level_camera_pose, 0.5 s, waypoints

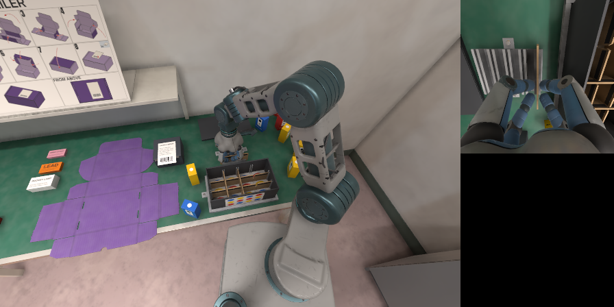R -5 677 446, 0 100 0, -56 0 -83, 21, tips 0 -20 158, 20 0 157, 0 20 157, -20 0 158. Base. Head 6 56. Camera 742, 0 83 56, 100 0 0
R499669361500600500444500417021t500500500i500500500m500500500r500500500 B500500500 E500500

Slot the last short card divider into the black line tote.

R499670361500600500444500417000t500509500i492500500m500493500r510500500 E499499
